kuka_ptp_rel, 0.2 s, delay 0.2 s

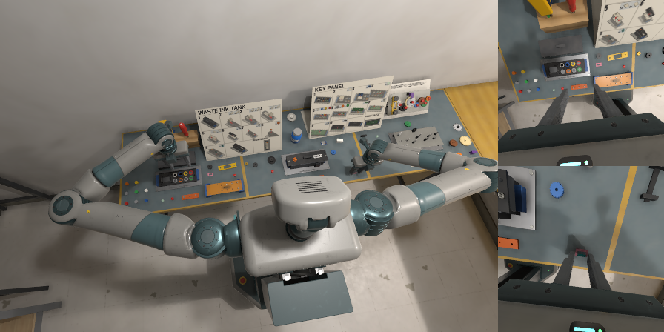R joints 70 84 -110 122 -116 59 -134, 357 -480 30, 0 0 -100, 0 -100 0, 32. L joints 89 73 -87 131 -89 91 -121, 436 371 262, 1 0 -100, 2 -100 0, 62. Torso joints 847. Base. Camera -25 138 1265, 38 -5 -92, -16 -99 -1

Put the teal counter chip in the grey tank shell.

R: PTP_REL {A1 -0.05, A2 -0.10, A3 -0.03, A4 -0.15, A5 0.13, A6 -0.03, A7 -0.10}
R: GRIP(0.0)
